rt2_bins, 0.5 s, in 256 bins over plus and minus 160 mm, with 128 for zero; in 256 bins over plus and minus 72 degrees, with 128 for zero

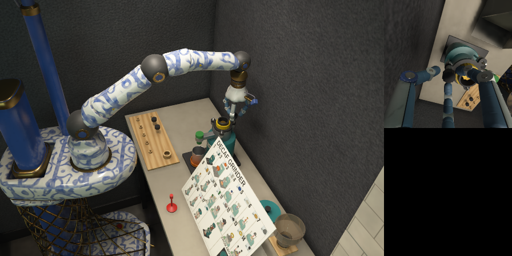R 641 138 1052, 1 -1 -100, -99 -13 -1, 36, tips 0 -26 147, 22 13 146, -23 13 147. Base. Camera 376 -935 1957, 6 74 -67, 100 -6 2

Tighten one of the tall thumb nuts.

0 128 127 128 128 128 128 238 128 135 128 123 125 128 134 125 128 128 128 128
